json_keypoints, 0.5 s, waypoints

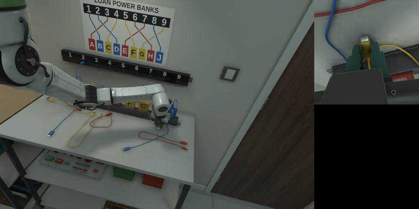R 788 -321 889, 37 -2 -93, 12 99 3, 17. Base. Camera 53 -379 1549, 81 10 -58, 21 -97 13
{"arm": {"points": [743.5, -319.1, 1000.7, 785.4, -339.5, 888.6, 789.9, -302.5, 889.7]}, "base": [0.0, 0.0, 0.000]}

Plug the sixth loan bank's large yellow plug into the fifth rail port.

{"arm": {"points": [740.5, -319.1, 1020.4, 783.5, -330.6, 908.5, 785.8, -310.8, 909.1]}}
